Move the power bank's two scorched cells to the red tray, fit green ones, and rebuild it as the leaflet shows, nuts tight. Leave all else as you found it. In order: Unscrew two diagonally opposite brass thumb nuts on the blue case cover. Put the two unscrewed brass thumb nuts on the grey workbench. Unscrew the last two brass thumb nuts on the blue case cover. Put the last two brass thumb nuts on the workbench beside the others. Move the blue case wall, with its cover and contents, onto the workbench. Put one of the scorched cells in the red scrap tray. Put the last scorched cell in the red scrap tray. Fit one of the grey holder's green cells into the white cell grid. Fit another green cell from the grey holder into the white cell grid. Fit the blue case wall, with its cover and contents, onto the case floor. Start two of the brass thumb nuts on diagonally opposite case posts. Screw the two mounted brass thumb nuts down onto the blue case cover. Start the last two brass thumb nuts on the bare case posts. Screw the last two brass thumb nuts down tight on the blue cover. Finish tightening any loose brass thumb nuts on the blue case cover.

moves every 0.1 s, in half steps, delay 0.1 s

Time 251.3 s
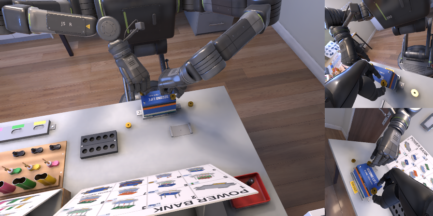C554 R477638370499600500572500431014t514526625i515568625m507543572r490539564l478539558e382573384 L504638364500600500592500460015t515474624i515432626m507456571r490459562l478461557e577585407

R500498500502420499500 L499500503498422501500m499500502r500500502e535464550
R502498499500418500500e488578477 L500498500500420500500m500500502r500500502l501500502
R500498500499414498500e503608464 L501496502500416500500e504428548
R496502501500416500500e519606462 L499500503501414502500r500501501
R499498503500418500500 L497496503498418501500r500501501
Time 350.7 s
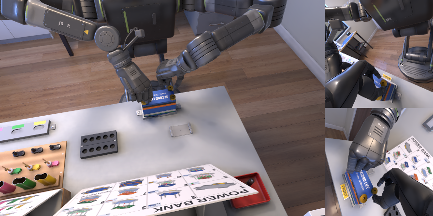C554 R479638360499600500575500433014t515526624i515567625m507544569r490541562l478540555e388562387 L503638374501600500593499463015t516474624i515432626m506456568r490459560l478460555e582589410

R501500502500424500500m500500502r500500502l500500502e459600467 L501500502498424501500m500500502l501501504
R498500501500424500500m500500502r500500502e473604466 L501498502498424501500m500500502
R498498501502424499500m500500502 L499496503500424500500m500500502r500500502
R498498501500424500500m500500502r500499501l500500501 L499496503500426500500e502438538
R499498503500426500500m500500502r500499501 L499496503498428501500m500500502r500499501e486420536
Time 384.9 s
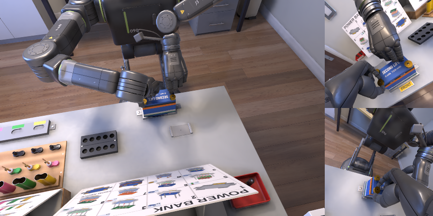C554 R479642360499600500518500598009t515530624i515563626m507543574r490540566l478539560e410601367 L502642374500600499484501599009t515471625i515437626m506457574r490460566l478461559e567558416

R498500501500512500500t500503499i501494498 L498500501500512500500t501486496i502515495m500500498r500500497l501500498
R498500501500520500500t501510497i502486496m500500498r500501498l500500498e482496503 L500498500500520500500t502479493i504523492m500500497e517504510
R499498503500534500500t502518494i503479493m500500497r500500497l501500497 L501498502500534500500t502478492i504522491m500500497r500500497l501499497
R500498500500546500500t503520493i504478491m500500497r500500497 L501498502500546500500t501480493i503519493m500500497r500500497
R500498500500554500500t504521493i504478491m500500497r500500497l501501497 L501498502500554500500t501479493i501520492m500500497r500500497l500500498
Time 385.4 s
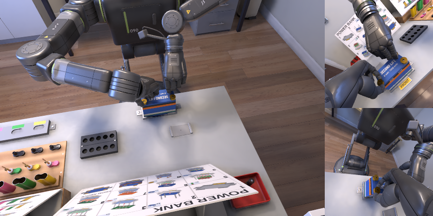C554 R479642360500600500538500592006t514531624i515561626m507544572r490540564l479539557e406601368 L502642374500600500504500600005t516468624i518440625m506457571r490460563l479460556e572560418

R498498501499558498500t504520493m500500497r500500497e445494513 L503498501500556500500m500500497r500500497l500500498e545522525
R498498501499560498500m500500497r500500497l500501498 L503498501500558500500m500500497r500500497l500500498
R498498501500558500500m500500497r500500497l500500498 L503498501499558498500m500500497l500499498
R498498501500558500500 L503498501500558500500m500500497r500499497l500499498
R498498501498554501500t506520493m500500497r500501497l500501498 L503498501500554500500
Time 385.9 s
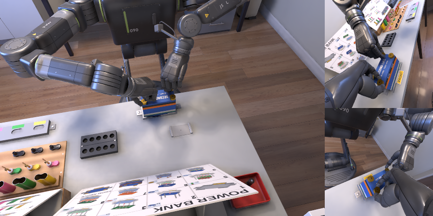C554 R479643360500600501579500562005t513532624i518561626m507544567r490540559l479540554e393600371 L502642375501600500553500585005t517468624i515440625m506456566r490460559l478459553e582565424

R498498501497546499500e464482517 L502498499500546500500t499479492i504520492m500499498l500499498e517520506
R498498501499532498500 L502498499498532501500r500499499
R498498501500516500500t506521493i501479492m500501498r499501499l500501499
L502498499500504500500
Lt498480493m500499499r499498499
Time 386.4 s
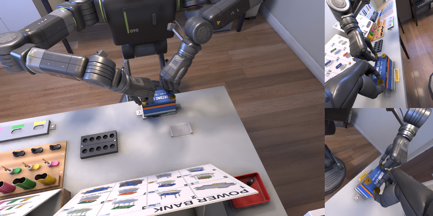C554 R479642360500600500593500537006t515532624i516561626m507544563r490541557l478542552e385597374 L502642375500600499575501566006t518468624i518440625m506456563r490458556l478458551e587570426

Rt506521493r500501499 L500498500
hold
R498498501500506500500 L500498500500506500500
R499498503500516500500t503520493 L500498500500514500500
R499498503500528500500 L499498498500526500500
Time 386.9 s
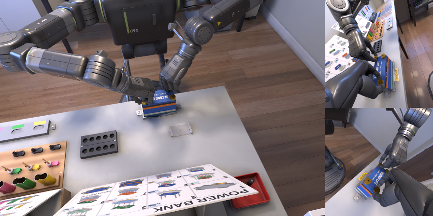C554 R479642360500600500594500534006t518532624i515561626m507545563r490542556l478542551e385597374 L502642375500600500577500564006t517468624i518440625m506455563r490457556l478458551e587570426

R499498503498538501500 L499498498500538500500
R498498501498540501500 L502498499500540500500
R498498501500534500500 L502498499500534500500e507526491
R499498503500522500500 L499498498500522500500
L499498498500510500500
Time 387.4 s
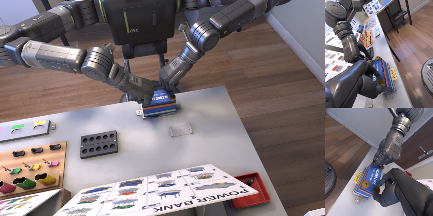C554 R479642360500600500600500504006t516532624i515562626m507545563r490542556l478542551e381593377 L502642375500600500592500539006t517468624i518440625m506455563r490457556l478458551e590578423

hold
hold
L499498498500510500500
L499498498500522500500
L499498498500534500500
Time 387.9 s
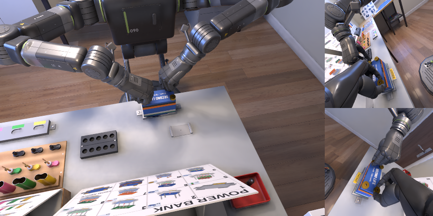C554 R479642360500600500600500502006t516532624i515561626m507545563r490542556l478542551e380593377 L502642375500600500595500532006t518469624i518440625m506455563r490457556l478458551e590580423

L499498498500542500500
L499498498500538500500
L499498498498528501500
L500498500498516501500
hold
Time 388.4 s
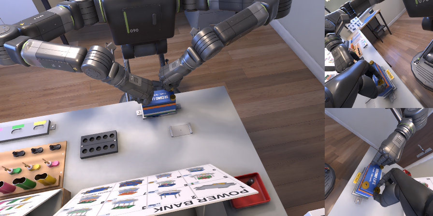C554 R479642360500600500600500502006t516532624i515561626m507545563r490542556l478542551e380593377 L502642375500600500600500503006t518469624i518440625m506455563r490457556l478458551e589587418

hold
Rt503519493r500501500 L499498498499510498500t496479492
L499498498499522498500e490504487
L499498498500534500500
L499498498500540500500
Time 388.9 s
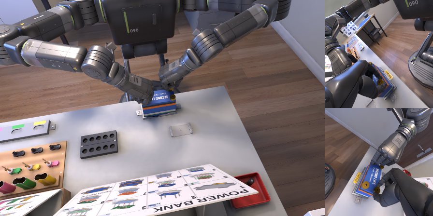C554 R479642360500600500600500502006t516532624i515561626m507545563r490543556l478542551e380593377 L503642375500600499600500492006t518468624i518440625m506455563r490457556l478458551e588588417

L497498499500538500500
L497498499500528500500
L497498499500516500500
hold
hold
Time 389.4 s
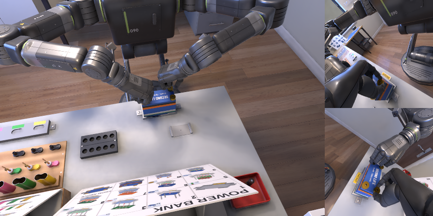C554 R479642360500600500600500502006t516532624i515561626m507545563r490543556l478542551e380593377 L503643375500600500595500468006t518468624i518440625m506455563r490457556l478458551e585591412

L497498499499510498500
L497498499499522498500e483496485
L497498497500534500500t495480493
L497496497500542500500
L497498497500538500500
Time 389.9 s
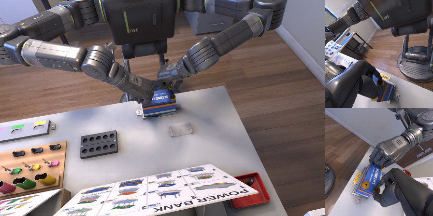C554 R479642360500600500600500502006t516532624i515561626m507545563r490543556l478542551e380593377 L503643375500600500588500452006t518468624i518440625m506455563r490457556l478458551e582591409

L497498499500528500500
L497498499500516500500
hold
R498498501
hold
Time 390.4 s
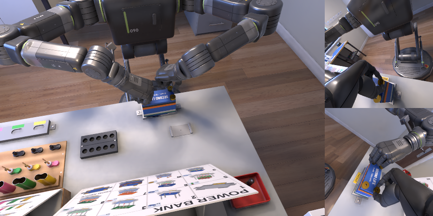C554 R479642360500600500600500503006t516532624i515561626m507545563r490543556l478542551e380593377 L503643374500600500578500438007t515468624i517439625m506455563r490457556l478458551e578593406

Rt502520493
hold
L498496501499502498500
L498496501499508498500
L498498501500514500500
L498498501500520500500
L498498501500526500500e480496487
L498498501500524500500
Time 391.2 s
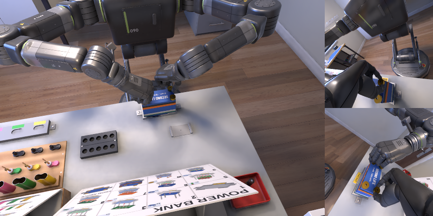C554 R479642360500600500600500502006t516532624i515561626m507545563r490543556l478542551e380593377 L502642374500600500573500431007t516468624i517439625m506455563r490457556l478458551e576594404

L501498502500518500500
L501498502500510500500
hold
hold
R498498501500506500500
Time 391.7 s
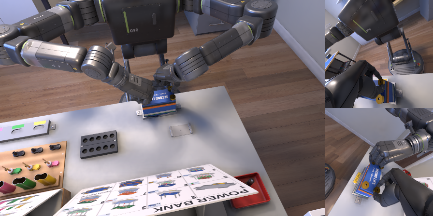C554 R479642360500600500600500502006t516532624i515561626m507545563r490543556l478542551e380593377 L502642374500600500563500422007t516468624i517439626m506455563r490457556l478458551e573593402

R498498501500514500500
R498498501500522500500
R498498501500526500500e497476508
R498498501500524500500
R498498501498520501500
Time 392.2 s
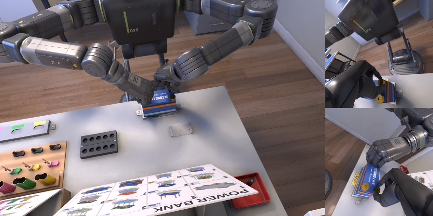C554 R479642360500600500599500489006t514532624i515561626m507545563r490543556l478542551e379590379 L502642374500600500563500422007t516468624i517439626m506455563r490457556l478458551e573593402

hold
hold
hold
R498498501500508500500
R498498501500514500500
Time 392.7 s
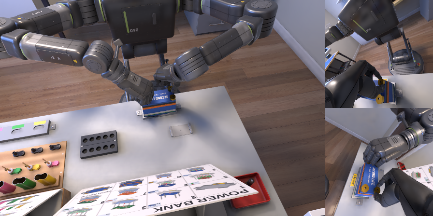C554 R479642360500600500598500481006t514532624i515561626m507545563r490543556l478542551e379588379 L502642374500600500563500422007t516468624i517439626m506455563r490457556l478458551e573593402

R498498501500522500500 Lt499480493
R498498501500526500500t506520493
R498498501498524501500
R499498498498518501500
R498498501500512500500
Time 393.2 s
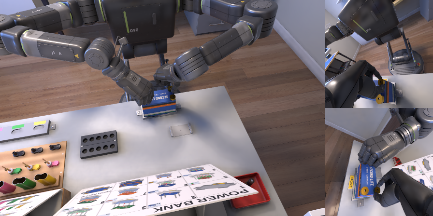C554 R479642360500600500593500464006t514532624i515561626m507545563r490543556l478542551e379585380 L502642374500600500563500422007t516468624i517439626m506455563r490457556l478458551e573593402

R498498501
hold
hold
R498498501500508500500
R498498501500516500500
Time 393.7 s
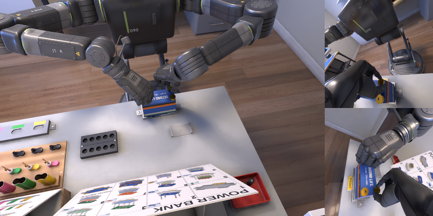C554 R479642360501600500592500460006t515532624i515561626m507545563r490543556l478542551e379585380 L502642374500600500563500422007t516468624i517439626m506455563r490457556l478458551e573593402

R498498501499526503500
R498498501499532503500e514482498
R498498501500528500500
R498498501500522500500
hold
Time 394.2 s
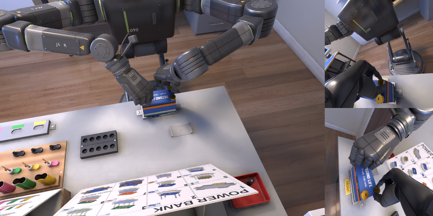C554 R479642360500600500581500442006t515532624i516561626m507545563r490543556l478542551e381582380 L502642374500600500563500422007t516468624i517439626m506455563r490457556l478458551e573593402

R498498501498506501500
hold
Rt507520493
hold
hold
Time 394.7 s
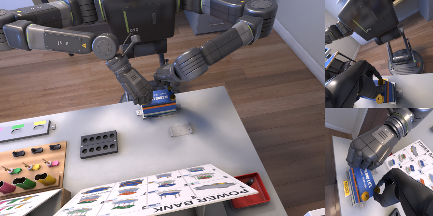C554 R479642360500600499578499438006t514532624i516561626m507545563r490543556l478542551e381582380 L502642374500600500563500422007t516468624i517439626m506455563r490457556l478458551e573593402

R498498501500508500500
R498498501500516500500e511488500
R498498501500526500500
R498498501500532500500
R499498503500530500500
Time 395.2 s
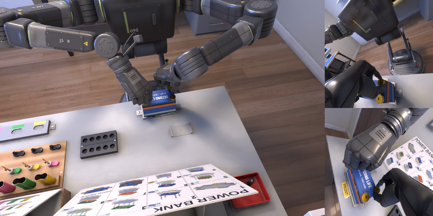C554 R479643360500600500572499430006t516532624i516561626m507545563r490543556l478542551e383580380 L502643374500600500563500422007t516468624i517439626m506455563r490457556l478458551e573594402

R499498503500522500500 Lt500480493
R499498503501512502500
hold
hold
R498498501500508500500
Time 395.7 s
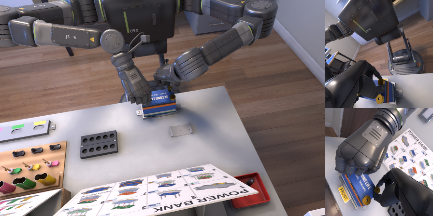C554 R479642360500600500559500420006t515532624i516561626m507545563r490543556l478542551e386578379 L502642374500600500563500422007t516468624i517439626m506455563r490457556l478458551e573593402

R498498501500516500500
R499498503500526500500
R499498503500532500500
R499498503500530500500
R499498503498522501500e525488497
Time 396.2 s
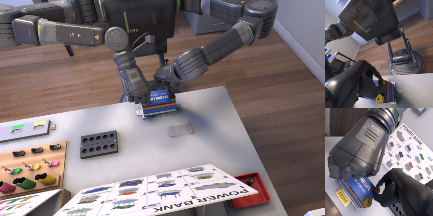C554 R479642360500600500546500411006t515532624i516561626m507545563r490543556l478542551e389577378 L502642374500600500563500422007t516468624i517439626m506455563r490457556l478458551e573593402

R498498501498512501500
hold
hold
R499498503501508502500
R499498503501518502500
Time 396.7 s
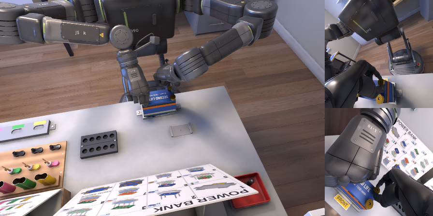C554 R479642360500600499537499407006t514531624i516561626m507545563r490543556l478542551e392576378 L502642374500600500563500422007t516468624i517439626m506455563r490457556l478458551e573594402

R499498503500526500500
R499498503500532500500t509521493
R498498501500530500500
R499498503500522500500
R499498503500512500500e513492499
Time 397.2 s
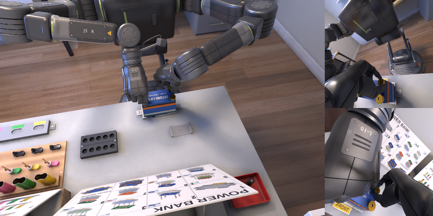C554 R479642360500600499516499401007t514531624i516561626m507545563r490543556l478542551e398574376 L502642374500600500563500422007t516468624i517439626m506455563r490457556l478458551e573594402

hold
hold
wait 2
Rt505511497i501489497
R499494503t500501500i500500501
R499488503500494500500t500499500i500501500
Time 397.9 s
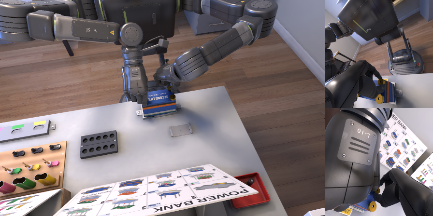C554 R479642360500600499511499401007t514531624i516561626m507545563r490543556l478542551e400573376 L502642374500600500563500422007t516468624i517439626m506455563r490457556l478458551e573593402

R498482501500484500500t501498500i500501499
R501480502500462500500t501498500i500501499
R501484502501438502500t500497500i499502500
R499490503503418501500t500496500i499505500m500501503r500498503l501498502e427528516
R499492503502406499500t501498500m500499504r500499503l500499503e426532519
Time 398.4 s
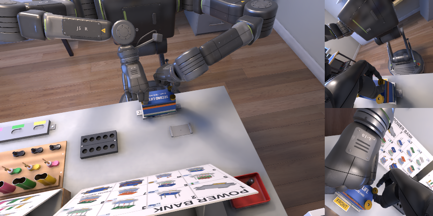C554 R479639360499600500536500407011t514528624i516564626m507545563r490543556l478542551e392574378 L502642374500600500563500422007t516468624i517439626m506455563r490457556l478458551e573593402

R498494501499408498500t501499500m500499507r500498506l500498506
R500494500499414498500m500499504r500499505
R501498502501418497500r500500504l500500503
R503498501501418497500m499500502r500500502l501500502e488566486
R503498501499418498500i500499500r500500502e505590474
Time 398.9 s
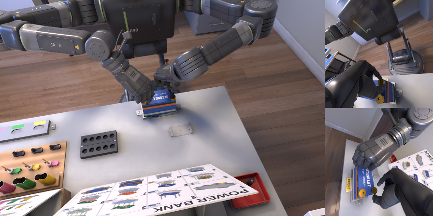C554 R479638360499600500592501461015t514526624i515568626m507544569r490541563l478539558e379584380 L502642374500600500563500422007t516468624i517439626m506455563r490457556l478458551e573593402

R501500502500410500500m500500502e528596467
R499498503500402500500m500500502r500500502l500500501
R499502503500402500500m500500502
R503502501500414500500m500500502
R503508501500436500500m500500502
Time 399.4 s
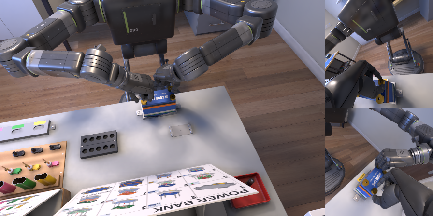C554 R478638360500600500591500541015t514526624i515568626m506543572r490541566l479539559e387602373 L502642374500600500563500422007t516468624i517439626m506455563r490457556l478458551e573593402

R501512502498458501500
R499516503498476501500
R499514503498488501500
R499510503 Lt501480493i502522491
hold
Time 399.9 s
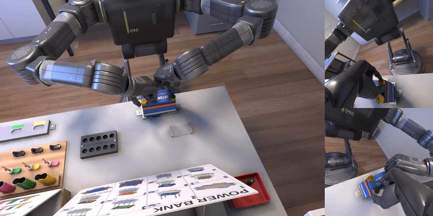C554 R479642360500600500571500570015t514526624i515568626m506543574r490541566l478539560e395606370 L502642374500600500563500422007t516468624i517439626m506455563r490457556l478458551e573593402

R501498502500500500500
hold
Ri500498499 Lt500487496i503514495
R500498500500502500500t500505500i500494500 Lt499490497i502511496
R500498500500504500500 Lt499488497i502513496
R501498502500506500500t500505500i500495500 Lt499492498i501511497
